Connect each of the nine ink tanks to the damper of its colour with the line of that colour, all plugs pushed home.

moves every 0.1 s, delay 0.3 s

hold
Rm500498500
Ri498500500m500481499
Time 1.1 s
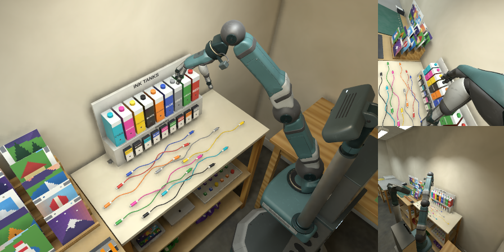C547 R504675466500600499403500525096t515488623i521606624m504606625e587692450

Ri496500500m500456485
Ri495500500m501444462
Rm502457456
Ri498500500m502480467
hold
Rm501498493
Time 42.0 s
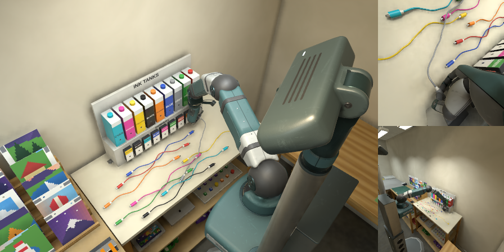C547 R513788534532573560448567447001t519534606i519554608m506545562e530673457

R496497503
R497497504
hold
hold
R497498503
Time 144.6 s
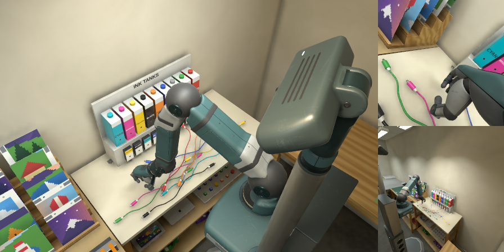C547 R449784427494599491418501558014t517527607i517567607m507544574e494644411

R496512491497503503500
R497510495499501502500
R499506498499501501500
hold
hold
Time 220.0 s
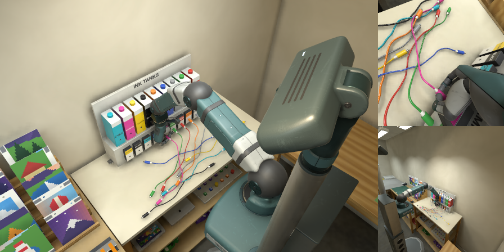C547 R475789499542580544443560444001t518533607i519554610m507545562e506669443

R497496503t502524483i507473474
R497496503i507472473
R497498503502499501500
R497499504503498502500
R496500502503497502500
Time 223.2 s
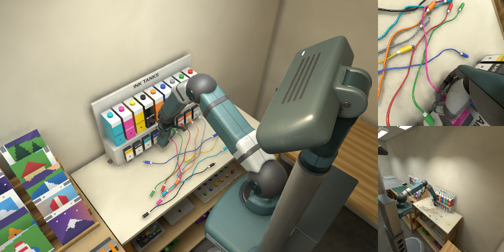C547 R477788497528575560441563449005t517533607i518560608m506544574e509659441

Ri500494499
Ri500495499
Rt500500499i500499499
Rt501504499i501497498m500500499
Rt501505498i501497497m500500497
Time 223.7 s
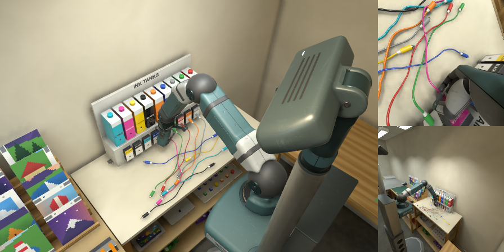C547 R477788497528575560441563449000t517533607i519553609m506544574e509659441

hold
Rt500504499i500496498m500500497
Rm500500497
Rm500500497
Rm500500497
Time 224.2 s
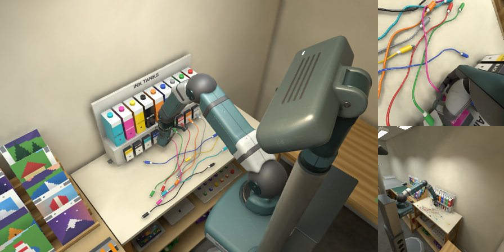C547 R477788497528575560441563449000t518535606i520551607m506544572e509659441

Rt500504498i501495497m500500497
hold
Rm500500497
Rt500505498
R499498501t501507497i502493496m500501498
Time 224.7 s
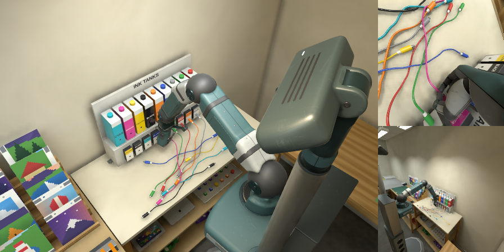C547 R477788497528575560441563449000t518535606i519551608m506544568e509659441

R498497501i502493495m500501498
R497497503
R496499505t501509496i502491494
R494499506t501511495i502490493
R493499507t501512494i503489492
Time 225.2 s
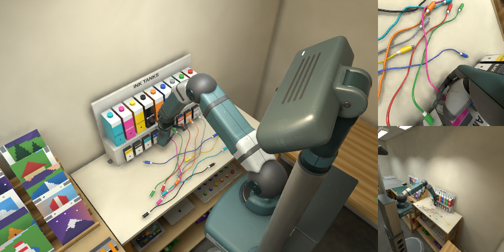C547 R477787497528575560441563449000t518535606i519550608m506545564e509659440

R493499508t501514493i503487491
R492498509t501515492i503486490
R491497511t501516492
R489497511
hold
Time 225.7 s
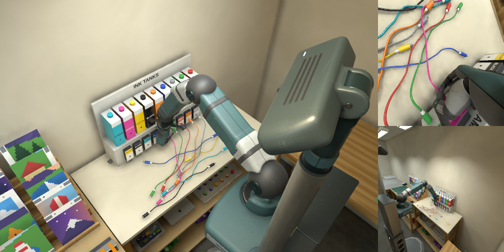C547 R476787498528575560442563448000t518536605i519550607m506545563e508660441

R490496510
hold
hold
R496497504t499513493i503488490
R501498499t498505499i501499496m500499504
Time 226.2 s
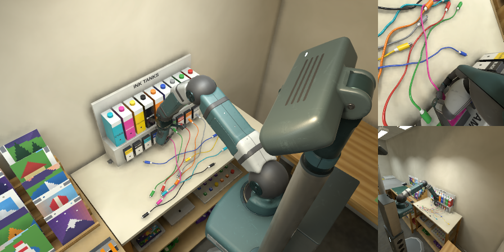C547 R475788498528575559442563448000t521536605i519551608m506545563e508661441

R502499499t497495502i499511499m500497506
R501499500500501500500t497491502i498516500m500499506
Rt497489501i497516500m500500506
R500499500t499493500i499508500m500501506
R500491496t500498499i500502500
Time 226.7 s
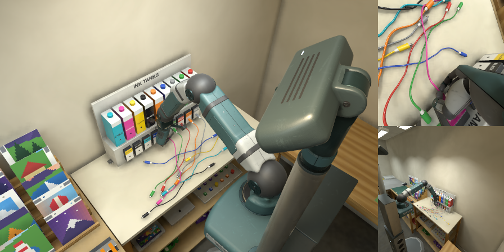C547 R475787498527575560441563449000t520536606i519552608m506544565e508659440

R500482492500500501500
R503477490501503502500
R508475492502507503500
R514479497502511505500
R518485501503514506500
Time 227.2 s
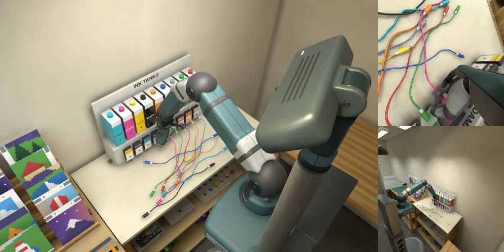C547 R475785497527575560441563449014t517526606i518568607m506543574e509655439

R520490503503515506500
R522493505502515506500
R523496506502516506500
R523498507503516507500
R523500508503516507500
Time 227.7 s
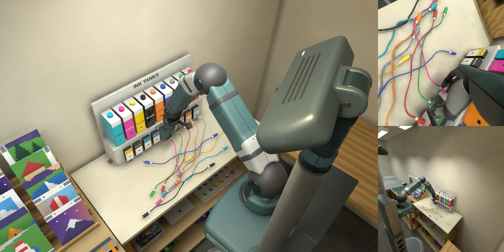C547 R483773494533575558426558466014t518527606i518567608m506544574e515644435

R523500508503516507500
R523501508503516507500
R524503508503516507500
R523504508503516507500
R523504508503516508500
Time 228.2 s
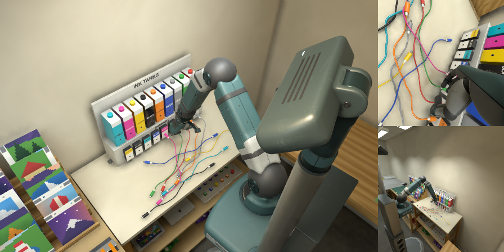C547 R496772498539577550413548494014t518527606i518567608m506544574e522641437

R524505509503515508500
R524506509503515507500
R524506508503515508500
R524507508503515508500
R524508508504515508500
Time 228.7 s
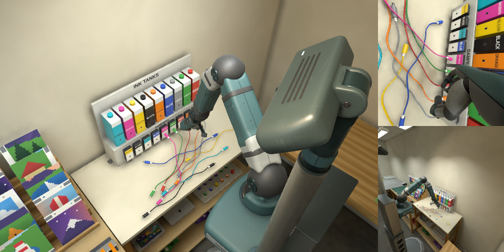C547 R507774501542580543409536521014t518527606i518567608m506544574e529641441

R524509508504515508500
R524511508504515508500
R524512508504514508500
R523514508504514508500
R521516507503513508500
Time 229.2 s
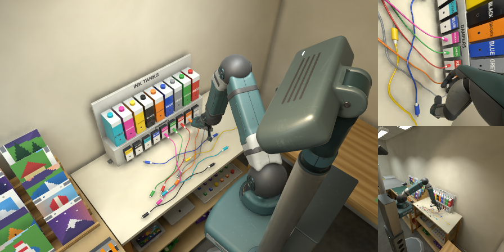C547 R521779506540585535416518551014t518527606i518567608m506544574e535645446

R517516506503510506500
R513515505503507504500
R508513503502504502500
R504510501501502501500
R502505500
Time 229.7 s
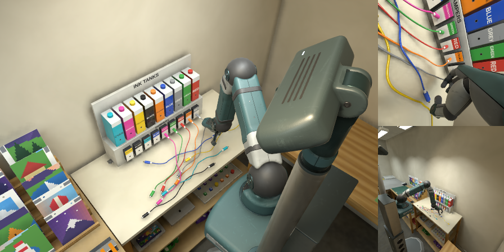C547 R532787509535588531429503571014t518527606i518567608m506544574e541653452

hold
R500500500
hold
R500501500
R500506501
R499512501
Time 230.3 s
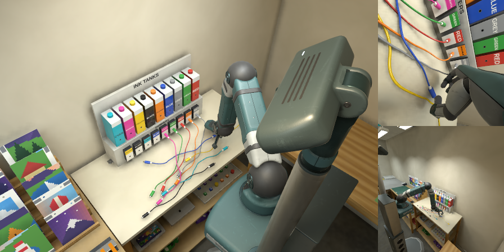C547 R534791510535588532432500574014t518527606i518567608m506544574e542657455

R499514501
R500513500
R500510500
R500506500
Rt500500501
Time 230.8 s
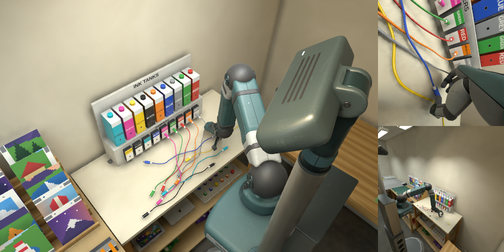C547 R534796511535588532432500573014t518527606i518567608m506544574e542661456

hold
Rt501499502
R499504501
Rt501504502i500495500
Rt501499501
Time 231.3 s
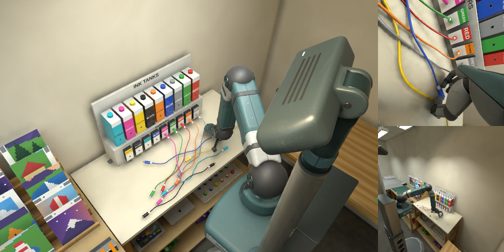C547 R534798510535588532432500573013t517527605i518567608m506544574e542663457

Ri500495500
R500504501t501499501i501495500
Ri501495500
Ri501495500
Ri500495500
Ri500495500
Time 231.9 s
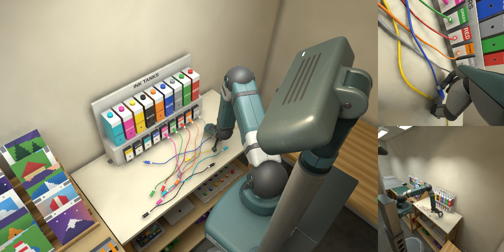C547 R534798510535588532432500573011t517527605i518561608m506544574e541663457

Ri500495500
Ri501495500
Ri501496500
Ri500498500
Rt501504500i501497498m500500499
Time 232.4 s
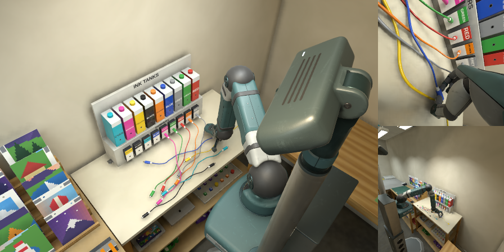C547 R534798510535588532432500574007t517527605i519554608m506543574e542663457

Rt501509498i501492495m500500497
Rt502513496i502489493
Rt502512495i502487492m500500497
Rt502512494i503485491m500500497
Rt502511494m500500497
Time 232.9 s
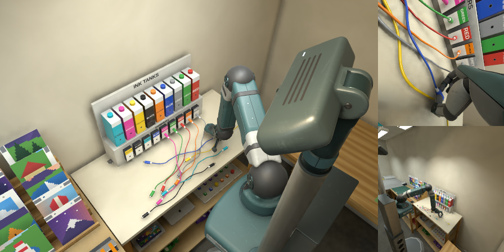C547 R534798510535588531432500574004t517530606i519554608m506544573e542663457

Rm500500497
R499505501
Ri503484490m500500497
hold
hold
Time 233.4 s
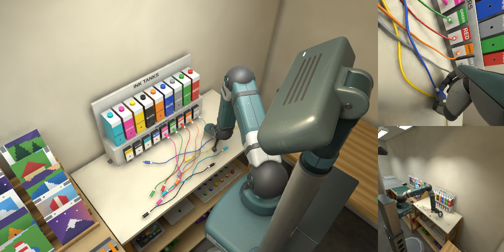C547 R534798510534588532432500574001t516533606i519554609m506544568e541663457

Rt503511494m500500497
hold
R501503501
R501500501m500501499
R502496501
R502491500
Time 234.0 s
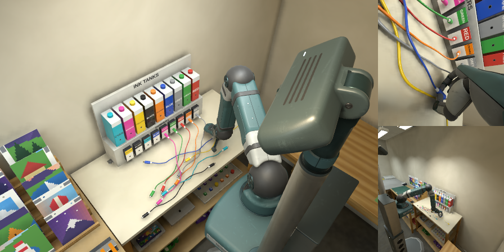C547 R534798510534588532432500573001t516533606i519554609m506544564e541663457

R501486500t502508495i503486492
R501484500t501504497i502490494m500501499
R500485500
R500488500
R500493500
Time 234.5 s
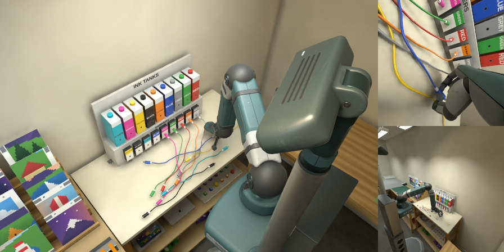C547 R534794511534588532432500573002t518533607i519554609m506545563e542660456

hold
hold
hold
R508496501500502500500t500508495i502486492m500499501
R515490501500504501500t501512493i503484489
R517486501499506502500i503483489
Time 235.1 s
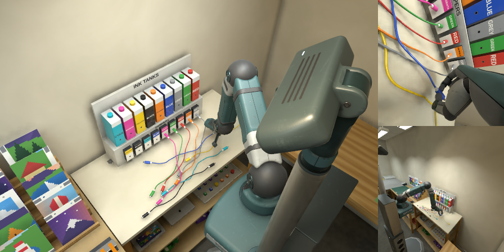C547 R534789510535588532432500573002t518533607i519554610m506546562e542655454

R518484501499506502500
R519480502499507502500
R519476502499508503500
R520473501499510505500
R520470501498511506500
